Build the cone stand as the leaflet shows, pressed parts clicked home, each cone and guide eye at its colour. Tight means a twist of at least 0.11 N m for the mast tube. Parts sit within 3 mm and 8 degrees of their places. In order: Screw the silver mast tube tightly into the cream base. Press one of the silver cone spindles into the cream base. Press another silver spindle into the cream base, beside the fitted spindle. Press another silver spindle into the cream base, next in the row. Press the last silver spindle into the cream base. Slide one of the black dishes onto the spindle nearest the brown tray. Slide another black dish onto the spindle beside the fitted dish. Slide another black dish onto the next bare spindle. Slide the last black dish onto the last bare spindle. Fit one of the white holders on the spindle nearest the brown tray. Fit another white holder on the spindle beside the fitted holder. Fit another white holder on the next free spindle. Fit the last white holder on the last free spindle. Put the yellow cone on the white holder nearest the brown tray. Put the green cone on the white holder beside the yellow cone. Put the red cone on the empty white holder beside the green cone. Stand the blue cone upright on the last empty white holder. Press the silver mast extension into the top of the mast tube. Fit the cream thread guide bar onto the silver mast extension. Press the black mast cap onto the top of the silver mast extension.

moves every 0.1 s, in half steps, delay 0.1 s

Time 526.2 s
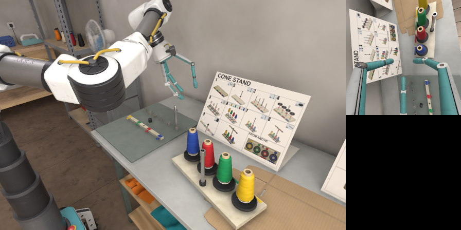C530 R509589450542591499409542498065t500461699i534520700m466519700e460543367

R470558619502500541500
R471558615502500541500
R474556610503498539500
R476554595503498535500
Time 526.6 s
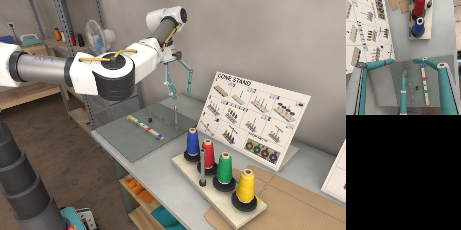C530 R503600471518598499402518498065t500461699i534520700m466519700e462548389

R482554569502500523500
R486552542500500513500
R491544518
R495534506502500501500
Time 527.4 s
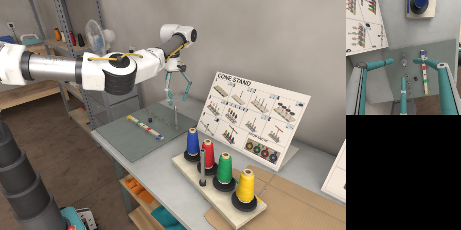C530 R499615485500600500400500498065t500461699i534520700m466519700e459552406

hold
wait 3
R494498499
hold
hold
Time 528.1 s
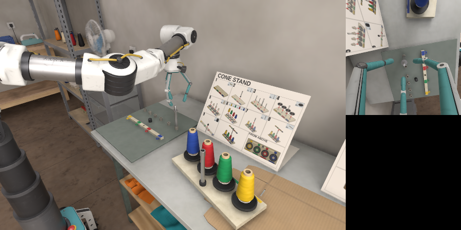C530 R499616485500600500400500498065t500461699i534520700m466519700e459553405

hold
R494508499t500503500i498499500m503499500
R492520498t500508500i493496500m507496500
R491532500t500512500i490494500m510494500
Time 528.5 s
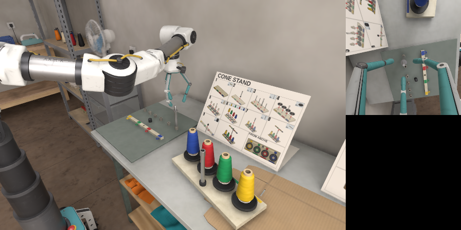C530 R498617485500600500400500498062t500463699i533519700m468519700e459553405

R493538501t500512500i489494500m510494500
R495538502t500512500i489494500m511494500
R496534500t500503499i495497499m505497499
R496522498t500508498i490494497m510494497
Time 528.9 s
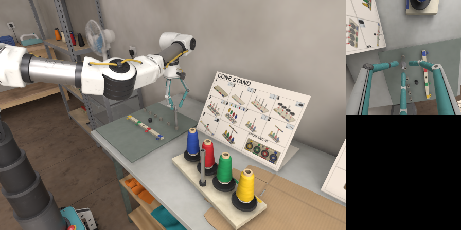C530 R498624485500600500400500498031t500479699i519511700m481511700e458556405

Rt500501500i499499500m501499500
Rt500504499i496497499m504497499
Rt500499502i503501502m497502502
Rt500499501
hold
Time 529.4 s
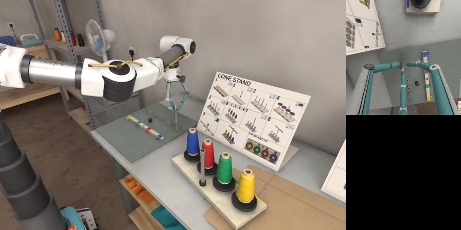C530 R498626485500600500400500498023t500481699i516509699m484509699e457557405

Rt500504500i496498500m504498500
Rt500505500i495498500
Rt500505500i495498500m505497500
Rt500505500i495498500m504497500
Rt500505500i495497500m504497500
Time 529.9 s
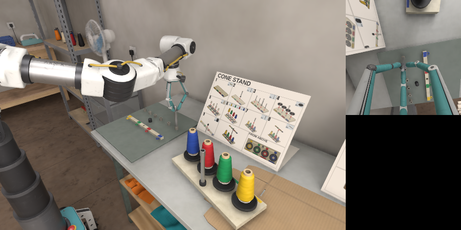C530 R498626485500600500400500498016t500486700i512507700m488507700e457557405

Rt500502499i498499499m502499499
Rt500506498i493496497m507496497
Rt500508497i490494496m511494496
R496488500t500506498i492495497m508495497
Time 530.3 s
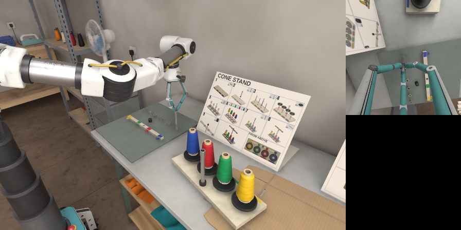C530 R498626485500600500400500498007t500490699i508505699m491505699e458557404

R496472500t500506498i492495497m509494497
R496454498
R497440496
R499434488
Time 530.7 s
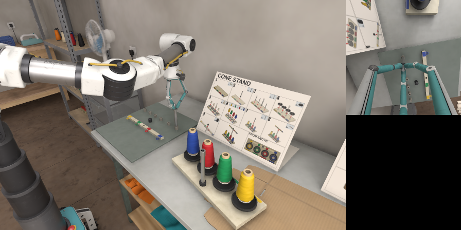C530 R498623485500600500400500498005t500490699i507504699m492505699e458556404

R502432477t500507497i491495496m509494496
R508430455t500508497i489494496m510493496
R513432426t500509497i488493495m512492495
R518432402t500510497
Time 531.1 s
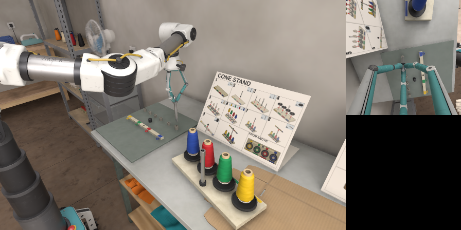C530 R499612481500600500400500498005t500491698i507504699m492505699e460551401

R522432389m513492494
R523432382497500501500
R523432382497502501500
R523432382e499462409
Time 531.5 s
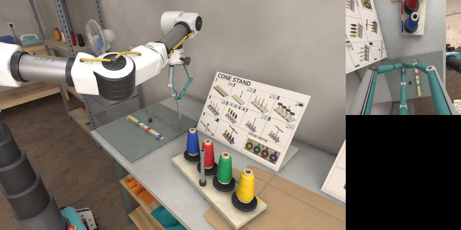C530 R503600463500600500400500498005t500491699i507504699m492505699e462547386

R523432382e497456410
R524434381e492462414
R523436378e487468416
R524442376
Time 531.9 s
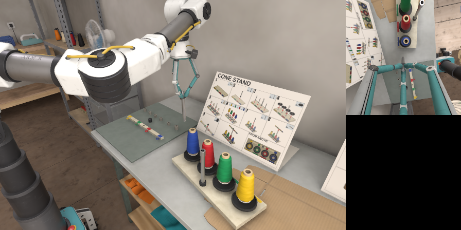C530 R508589443500600500400500499005t500491699i507504699m492505699e462540370

R525448374
R525452374498502499500
R525454374
R525456374t500509497i487494495m512491495
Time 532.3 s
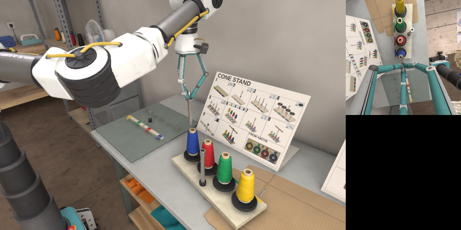C530 R513581421500600500400500499005t500491699i507504699m492505699e458536356

R524458376
R521468388
R517482404
R512504433498500499500
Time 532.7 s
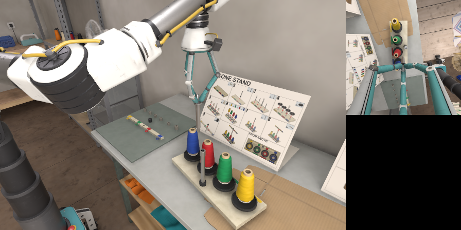C530 R517574400500600499400500500005t500491699i506504699m491504699e454532345

R506528461
R501540485
R497538496t500507498i491494496m511492495
R496528498t500506498i493495497m509494496
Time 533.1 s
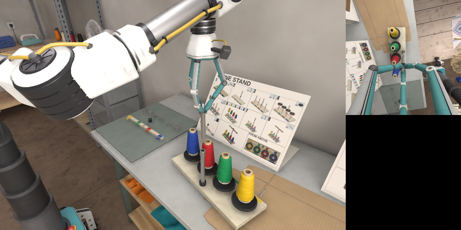C530 R520578391500600499400500499005t500491699i506504699m491504699e452532340

R496518500
R496510500i492496497
hold
hold
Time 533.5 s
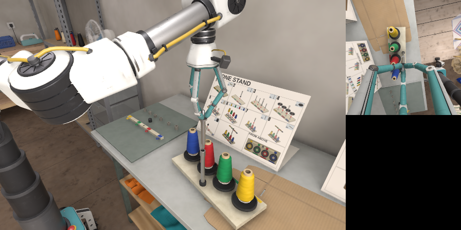C530 R520582391500600499400500500005t500490699i507504699m491504699e451533339

hold
hold
R495498502503500499500
R493500501
R494502499
